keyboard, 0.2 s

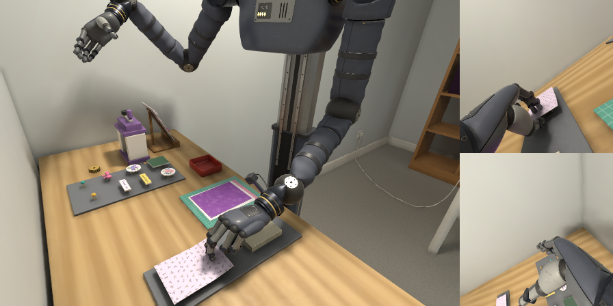R -384 50 783, 32 47 -82, -91 39 -13, 96, tips 15 -12 123, 21 106 124, 4 106 125, -13 107 122, -28 104 102. L -18 443 393, -46 82 -34, 66 57 49, 13, tips 15 -33 124, 24 -61 125, 7 -61 125, -10 -41 66, -22 -39 60. Base. Camera 477, 1 45 89, 100 -2 0

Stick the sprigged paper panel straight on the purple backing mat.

L> r1 x8 thumb 0 -4 0 index 0 4 0 middle 0 3 0
